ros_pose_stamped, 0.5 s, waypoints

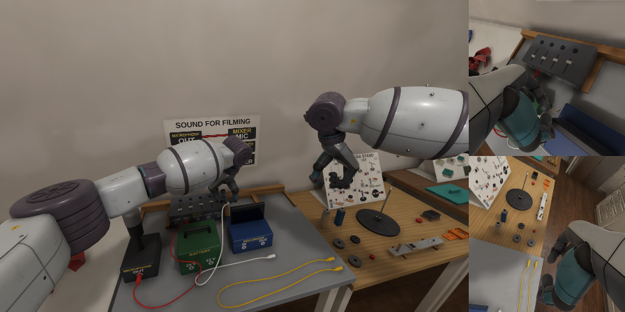R 611 -420 334, 6 25 -97, -25 -94 -25, 12, tips 24 35 134, 26 81 135, 9 54 93. L 790 -139 180, -18 -27 -95, -49 -81 32, 0, tips 25 -44 134, 29 -69 136, 9 -56 79. Base. Head -14 24. Camera 202 -22 665, 89 -21 -41, -23 -97 0
right_pose: {position: {x: 0.6113, y: -0.4204, z: 0.3337}, orientation: {x: -0.984, y: 0.127, z: -0.016, w: 0.127}}
right_gripper: {position: 0.0122}
right_thumb: {thumb_x: 0.0240, thumb_y: 0.0351, thumb_z: 0.1336}
right_index: {index_x: 0.0258, index_y: 0.0812, index_z: 0.1354}
right_middle: {middle_x: 0.0085, middle_y: 0.0543, middle_z: 0.0928}
left_pose: {position: {x: 0.7896, y: -0.1392, z: 0.1803}, orientation: {x: 0.950, y: -0.265, z: -0.051, w: 0.156}}
left_gripper: {position: 0.0000}
left_thumb: {thumb_x: 0.0249, thumb_y: -0.0444, thumb_z: 0.1337}
left_index: {index_x: 0.0293, index_y: -0.0689, index_z: 0.1364}
left_middle: {middle_x: 0.0090, middle_y: -0.0557, middle_z: 0.0787}
base: {forward: 0.0000, left: 0.0000, turn_left: 0.000}
head: {pan: -0.237, tilt: 0.423}

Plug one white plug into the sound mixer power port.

right_pose: {position: {x: 0.6110, y: -0.4202, z: 0.3341}, orientation: {x: -0.984, y: 0.127, z: -0.016, w: 0.128}}
right_gripper: {position: 0.0126}
right_thumb: {thumb_x: 0.0241, thumb_y: 0.0350, thumb_z: 0.1336}
right_index: {index_x: 0.0257, index_y: 0.0810, index_z: 0.1355}
right_middle: {middle_x: 0.0085, middle_y: 0.0543, middle_z: 0.0930}
left_pose: {position: {x: 0.8343, y: -0.1257, z: 0.1363}, orientation: {x: 0.972, y: -0.086, z: -0.042, w: 0.216}}
left_thumb: {thumb_x: 0.0262, thumb_y: -0.0596, thumb_z: 0.1255}
left_index: {index_x: 0.0303, index_y: -0.0531, index_z: 0.1262}
left_middle: {middle_x: 0.0090, middle_y: -0.0558, middle_z: 0.0790}
